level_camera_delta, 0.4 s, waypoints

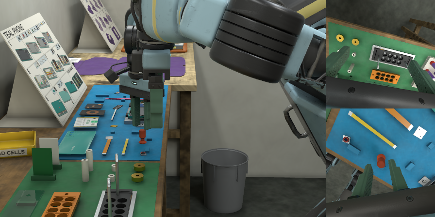R -54 424 1256, 0 100 0, -73 0 68, 30. L -13 295 943, -1 100 1, 0 1 -100, 110. Base. Camera 477, 0 29 96, 100 0 0

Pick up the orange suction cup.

R500525502500500500500 L500500500 B500500500
